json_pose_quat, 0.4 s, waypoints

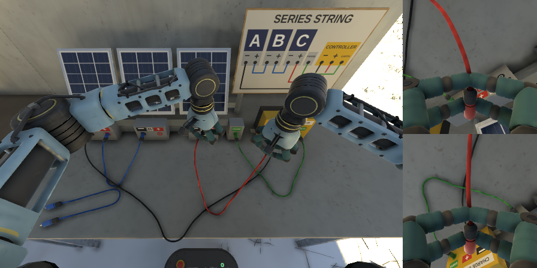R 406 -205 1037, 6 1 -100, 63 77 4, 0, tips 19 -4 106, 19 5 106, -19 12 108, -19 -12 107. L 464 -6 1037, 5 -3 -100, 61 80 1, 0, tips 19 4 106, 19 -5 106, -19 -12 107, -19 13 107. Base. Head 0 51. Camera 130 0 1460, 63 0 -78, 0 -100 0
{"right": {"position": [0.406, -0.205, 1.037], "rotation": [0.025, 0.338, 0.941, 0.014], "gripper": 0.000, "thumb": [0.019, -0.004, 0.106], "index": [0.019, 0.005, 0.106], "middle": [-0.019, 0.012, 0.108], "ring": [-0.019, -0.012, 0.107]}, "left": {"position": [0.464, -0.006, 1.037], "rotation": [0.031, 0.319, 0.947, -0.006], "gripper": 0.000, "thumb": [0.019, 0.004, 0.106], "index": [0.019, -0.005, 0.106], "middle": [-0.019, -0.012, 0.107], "ring": [-0.019, 0.013, 0.107]}, "base": [0.000, 0.000, 0.000], "head": [0.001, 0.885]}

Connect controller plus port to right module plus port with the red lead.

{"right": {"position": [0.456, -0.318, 0.975], "rotation": [0.018, 0.068, 0.997, 0.004], "thumb": [0.019, 0.010, 0.091], "index": [0.019, -0.016, 0.081], "middle": [-0.019, -0.012, 0.080], "ring": [-0.019, 0.012, 0.081]}, "left": {"position": [0.469, -0.037, 0.975], "rotation": [0.013, 0.061, 0.998, -0.006], "thumb": [0.019, -0.010, 0.091], "index": [0.019, 0.016, 0.082], "middle": [-0.019, 0.012, 0.081], "ring": [-0.019, -0.011, 0.081]}}
